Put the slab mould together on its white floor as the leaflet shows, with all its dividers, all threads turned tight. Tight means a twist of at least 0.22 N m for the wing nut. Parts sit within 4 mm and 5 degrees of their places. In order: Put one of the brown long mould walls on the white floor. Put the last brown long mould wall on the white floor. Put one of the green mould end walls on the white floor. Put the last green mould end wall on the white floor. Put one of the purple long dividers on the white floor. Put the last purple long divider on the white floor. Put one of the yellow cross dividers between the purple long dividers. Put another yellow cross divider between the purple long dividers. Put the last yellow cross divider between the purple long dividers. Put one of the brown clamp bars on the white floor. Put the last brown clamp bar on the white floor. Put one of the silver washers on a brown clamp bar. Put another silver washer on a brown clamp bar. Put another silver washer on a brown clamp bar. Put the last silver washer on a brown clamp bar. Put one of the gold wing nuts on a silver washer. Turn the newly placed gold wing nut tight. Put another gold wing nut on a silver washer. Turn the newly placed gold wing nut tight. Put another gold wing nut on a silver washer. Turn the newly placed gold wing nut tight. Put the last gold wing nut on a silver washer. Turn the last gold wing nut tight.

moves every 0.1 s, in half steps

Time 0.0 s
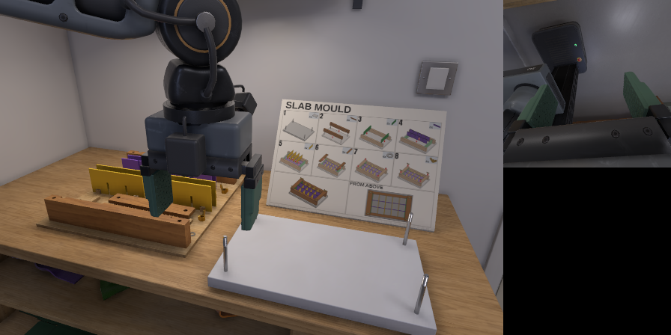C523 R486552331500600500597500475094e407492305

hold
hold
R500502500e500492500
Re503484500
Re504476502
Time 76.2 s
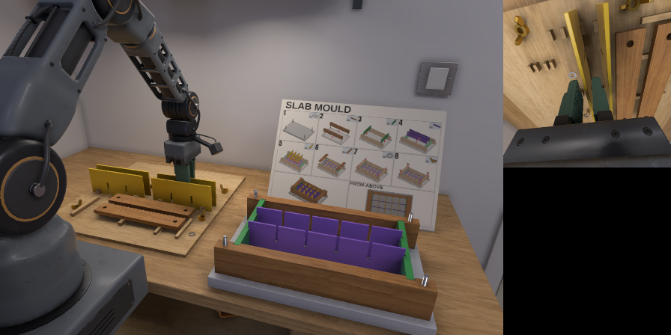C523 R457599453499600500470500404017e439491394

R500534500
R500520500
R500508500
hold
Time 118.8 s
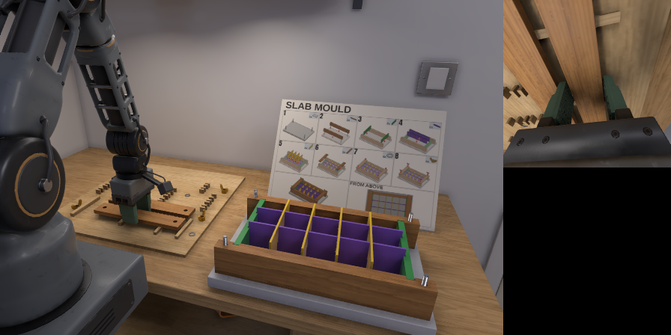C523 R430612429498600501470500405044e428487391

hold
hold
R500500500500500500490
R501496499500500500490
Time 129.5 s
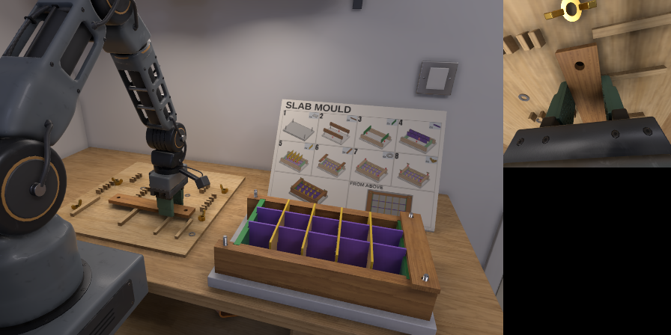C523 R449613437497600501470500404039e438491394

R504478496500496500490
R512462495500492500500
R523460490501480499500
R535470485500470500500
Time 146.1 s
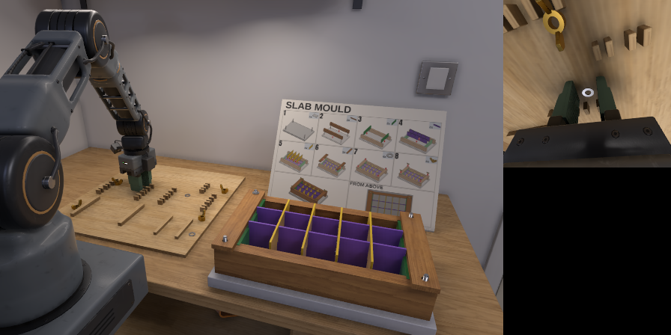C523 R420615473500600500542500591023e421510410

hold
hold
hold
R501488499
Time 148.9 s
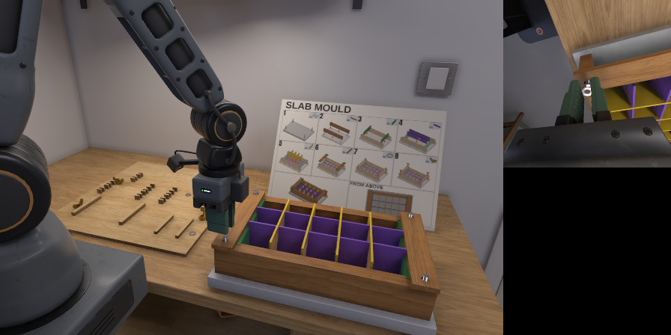C523 R486589379500600500537500593014e441471352

R506520497
hold
R500500500
hold
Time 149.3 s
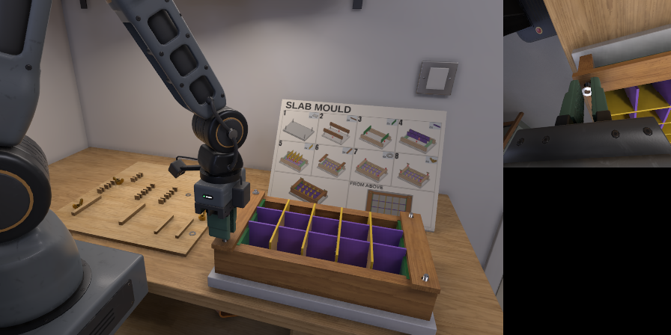C523 R487590379500600500537500593014e444472353

hold
R503506500
R503514500
R503518500
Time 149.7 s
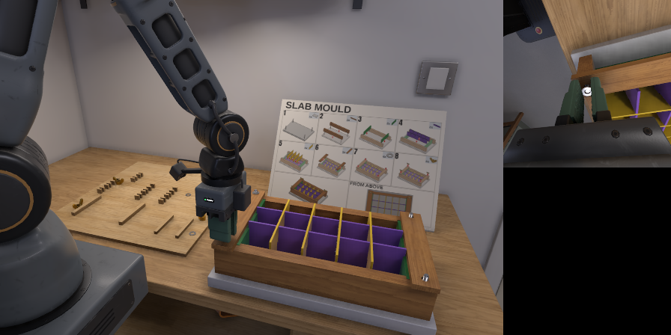C523 R487591379500600500537500593014e445473354

R503516500
R500510500
R500504500
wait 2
R500502500500500500511
hold
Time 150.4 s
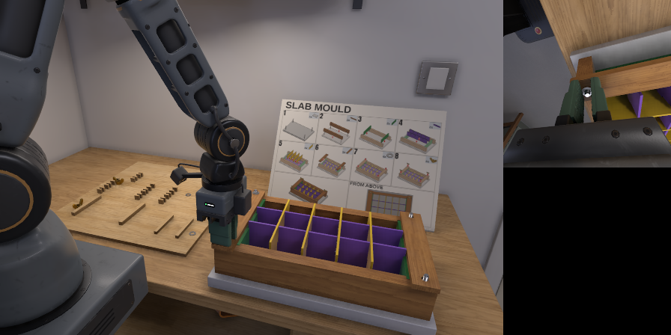C523 R487593379500600500537500593014e447473355

hold
hold
hold
hold
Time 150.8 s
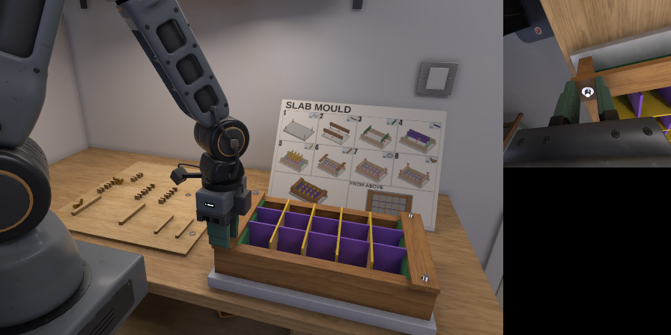C523 R487593379500600500537500593025e447473355

R501488501
R500464503500502500500
R497454506500512500500
R492466510500524500500
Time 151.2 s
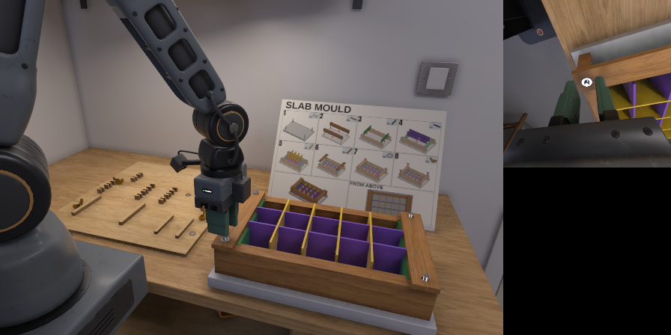C523 R487587379500600500542500591025e442472352

R492486515500534500500
R494498517500538500500
R492504515500540500500
R491506517500538500500
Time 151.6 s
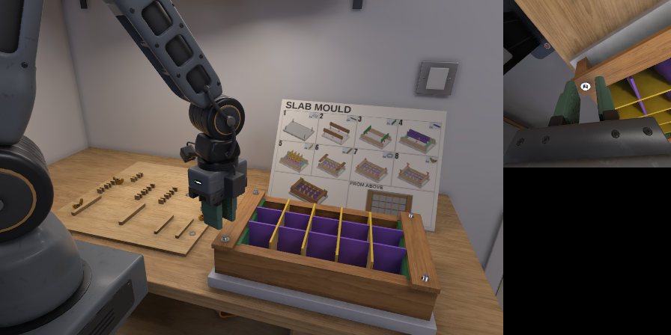C523 R485586383500600500565500576025e441471353

R491506517500538500500
R491506517500538500500
R492506515500540500500
R492506515501538501500
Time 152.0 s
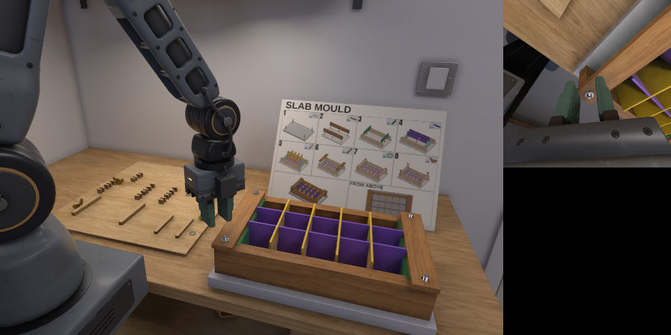C523 R483588386500600500584500554025e441472354

R491506517501538501500
R489506515500538500500
R489506515500538500500
R492506515500538500500
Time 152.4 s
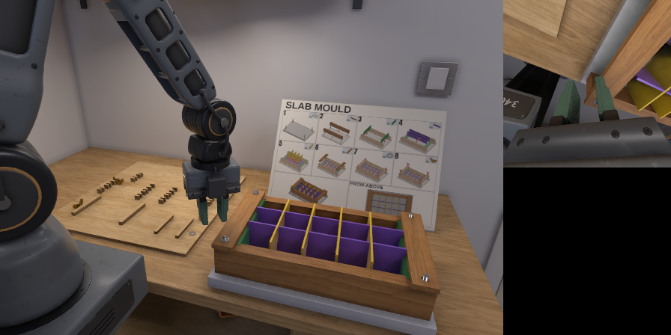C523 R481589389500600500596500529025e442472356

R492504515500538500500
R491504517500538500500
R491506517500540500500
R491506517500538500500
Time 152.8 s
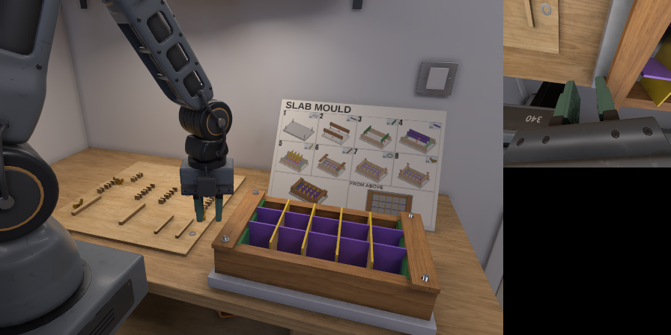C523 R479590393500600500600500501025e442473358

R492506515500538500500
R492506515500538500500
R491506517500538500500
R491506517501540501500
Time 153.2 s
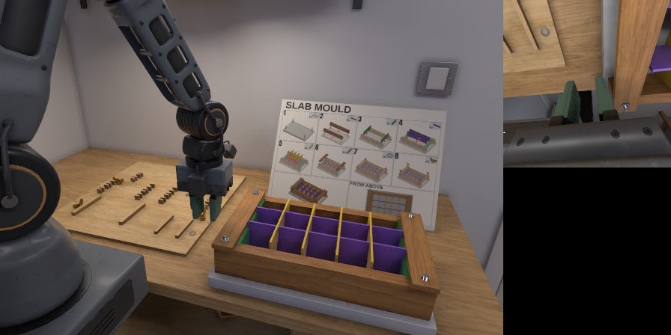C523 R477591396500600500596500473025e442473360

R491506517501538501500
R492504515500538500500
R492504515500538500500
R491506517500538500500
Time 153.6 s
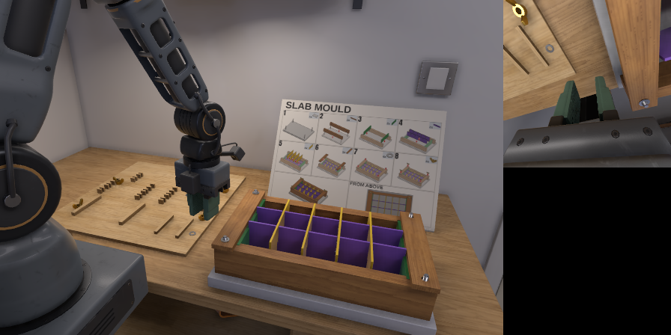C523 R476592399500600500585500447025e443474362

R491506517500538500500
R491506517500538500500
R491506517500540500500
R492506515500538500500
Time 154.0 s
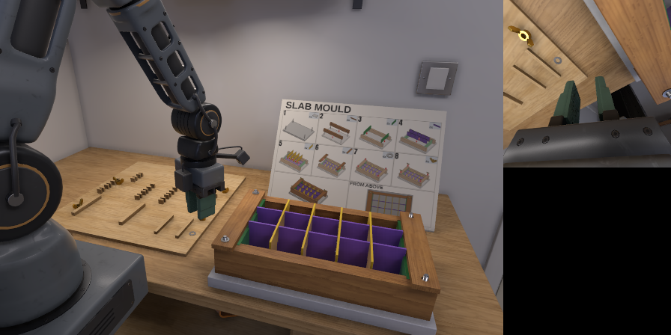C523 R474593402500600500569500428025e443475365

R492506515500538500500
R492506515500538500500
R491504517500538500500
R491504517501538499500
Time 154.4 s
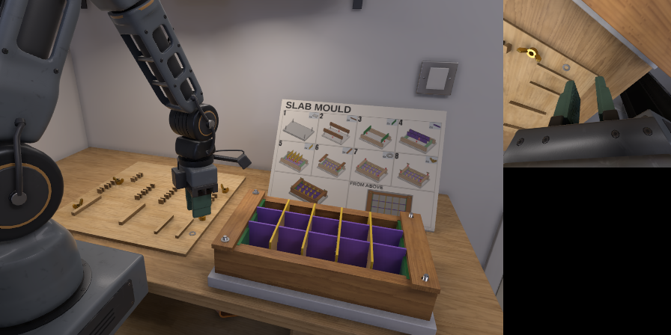C523 R472595406500600500543500410025e443476367

R491506517501538499500
R492506515500538500500
R492506515501538501500
R489506515501540501500
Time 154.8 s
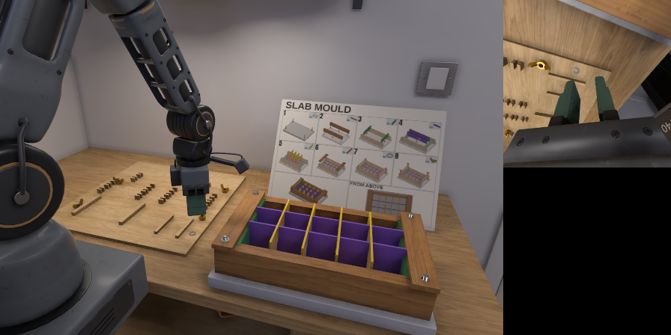C523 R470596409500600501516501401025e443477370

R489506515500540500500
R491504517500538500500
R492506515500538500500
R492510515500538500500
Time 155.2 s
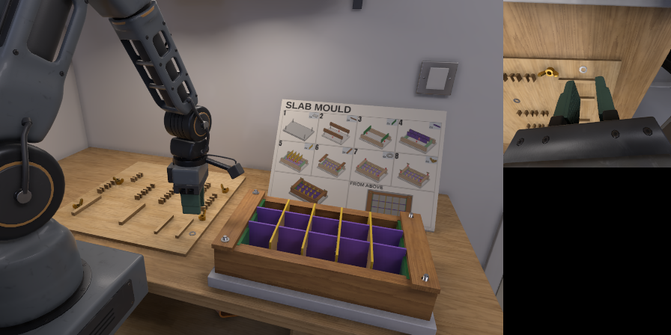C523 R468597413500600500487500401025e443478372

R492522512500530500500
R494538508500518500500
R498538504500510500500
hold
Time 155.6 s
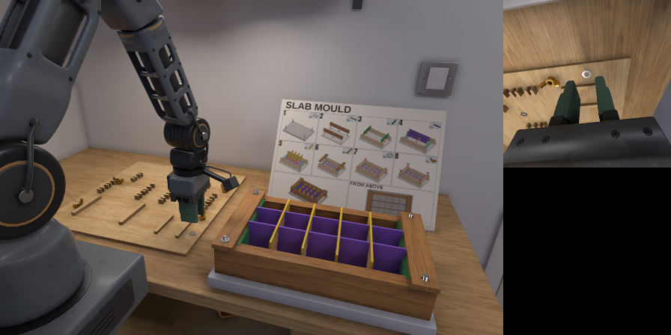C523 R467604414500600500474500403025e445481378

R500504500
hold
hold
R501514501
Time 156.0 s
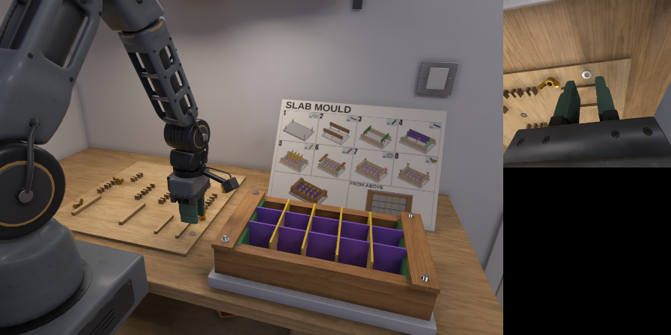C523 R467604414500600500475500403025e445481378

R501528501
R501536501
R500536500
R499536499
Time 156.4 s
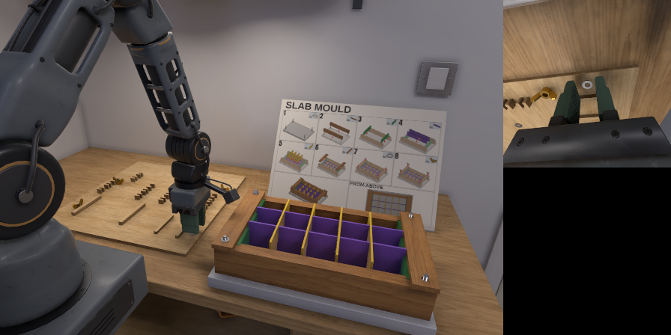C523 R467612415500600500475500403025e448485383

R500532500
R500518500
hold
hold
